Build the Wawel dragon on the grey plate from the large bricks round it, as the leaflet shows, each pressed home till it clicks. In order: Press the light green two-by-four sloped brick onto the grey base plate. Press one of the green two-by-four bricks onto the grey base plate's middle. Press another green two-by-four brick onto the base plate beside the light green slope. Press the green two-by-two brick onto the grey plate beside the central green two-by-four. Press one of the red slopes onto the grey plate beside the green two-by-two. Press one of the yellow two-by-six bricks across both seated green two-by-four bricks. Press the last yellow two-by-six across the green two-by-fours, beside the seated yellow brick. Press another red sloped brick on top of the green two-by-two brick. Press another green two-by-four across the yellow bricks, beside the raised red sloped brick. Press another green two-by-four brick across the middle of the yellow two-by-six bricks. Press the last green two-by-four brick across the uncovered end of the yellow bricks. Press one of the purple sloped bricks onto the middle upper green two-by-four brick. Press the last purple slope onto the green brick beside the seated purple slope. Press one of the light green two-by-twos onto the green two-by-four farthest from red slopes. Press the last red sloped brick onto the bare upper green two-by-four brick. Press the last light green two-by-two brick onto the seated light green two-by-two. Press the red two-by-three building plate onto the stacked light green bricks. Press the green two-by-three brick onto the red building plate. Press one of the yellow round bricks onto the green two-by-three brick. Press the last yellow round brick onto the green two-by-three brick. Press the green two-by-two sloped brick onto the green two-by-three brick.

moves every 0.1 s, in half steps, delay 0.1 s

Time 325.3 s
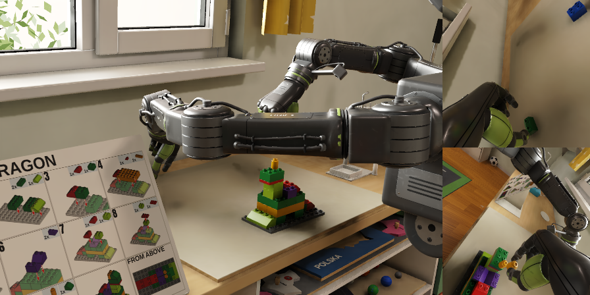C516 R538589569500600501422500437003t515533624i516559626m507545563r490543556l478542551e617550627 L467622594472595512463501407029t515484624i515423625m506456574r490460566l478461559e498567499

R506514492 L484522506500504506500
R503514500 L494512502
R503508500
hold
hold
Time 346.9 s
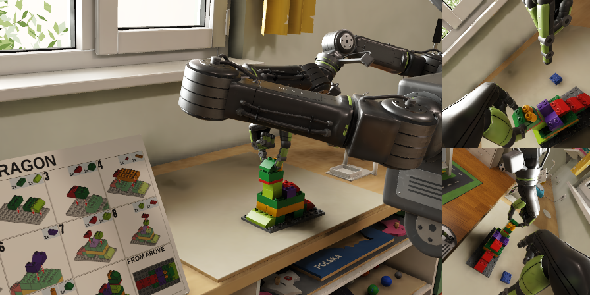C516 R559586596500600500426500433062t515494624i515599626m506544574r490540566l479539560e645555636 L534601563501600499564499423015t515474624i515432625m507455563r490458556l478459551e497546488

L502506499
hold
L502502499
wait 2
Lt500494499i501506499
L502498499t500499500i500500501
L502488499t500502500i500498500
L502478496t500504500i500496500
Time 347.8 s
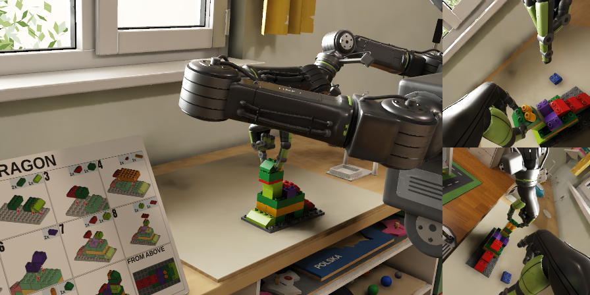C516 R559586596500600500426500433062t515494624i515599626m506544574r490540566l479539560e645555636 L534601563501600499564499423016t515475624i515432626m507455563r490458556l478459551e497547489

L502468496495500497500t500509500i500492499m500501503r500501502l500501502
L506464492489500491500i500492499m500501506r501503503l500501504
L519470479483500486500t500505500i500495500r500501506l500501503
L528482465481498484500m500500506r500501504l501501505
L521498472488498489500m500500506r500500503l501501504
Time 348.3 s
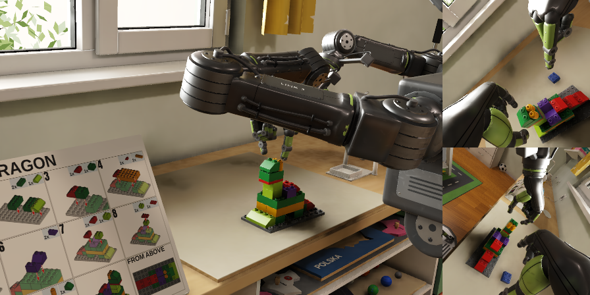C516 R559586596500600500426500433062t515494624i515599626m506544574r490540566l479539560e645555636 L535594561507599492564490424029t515483624i514423625m507456568r490460559l478460554e498543488

L508510488r500500502l501501504
L502514499r500500502
L500512500r500500502
L502516499r500500502
L503520497r500500502
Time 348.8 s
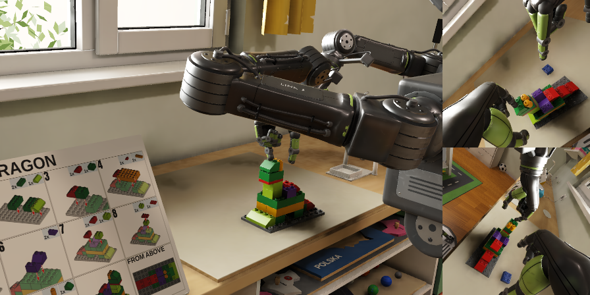C516 R559586596500600500426500433062t515494624i515599626m506544574r490540566l479539560e645555636 L538596558511598487564483425029t515484624i514423625m507456574r490460564l479461559e497543488

L503528497
L502532496i501499500
Li501497501
L506526492i501495502
L508514491i501493502e502500506
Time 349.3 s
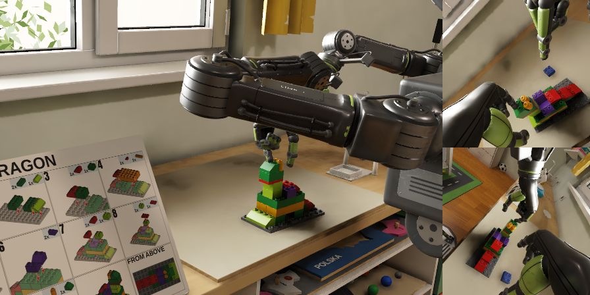C516 R559586596500600500426500433062t515494624i515599626m506544574r490540566l479539560e645555636 L537598558509599490565486425027t515484624i514427624m507456574r490460566l479461559e497545487

L508500491i502493502e503492503
L506488492i502493502e503488500
L505476496e504486502
L504478499i500500501e503486500
Li499503499e501496502
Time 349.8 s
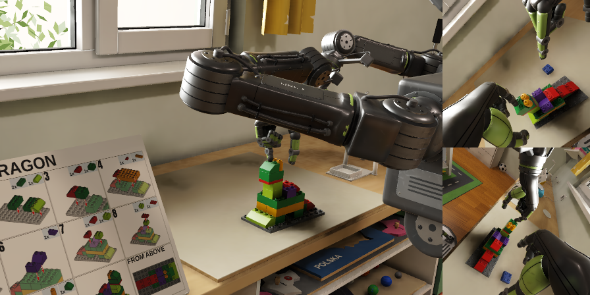C516 R559586596500600499426500433062t515494624i515599626m506544574r490540566l479539560e645555636 L538594557511599487564483425031t515484624i516419626m507456574r490460566l479461559e498542487

Li499504499
hold
L499496498t500507501i499494500
L497484497t500519501i499482500
L495468494501500502500t500521500i500482500
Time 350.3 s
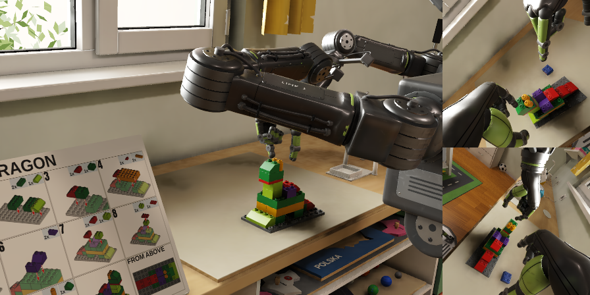C516 R559586596500600500426500433062t515494624i515599626m506544574r490540566l479539560e645555636 L538594557511598487564482425031t515485624i515421626m507456574r490460566l479461559e498542487

L488454486504500505500i500486499
L479446479508500506500
L467438468509500508500i500497500
L459436461511500509500
L460446463511500509500
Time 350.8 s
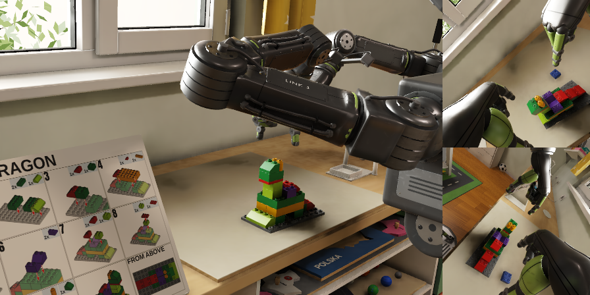C516 R559586596500600500426500433062t515494624i515599626m506544574r490540566l479539560e645555636 L533582553507599492565489424062t515505624i515401625m507456574r490460566l479461559e498538478

L465460469511500509500
L473478478507500508500e506502455
L483490486504500505500
hold
L500498497
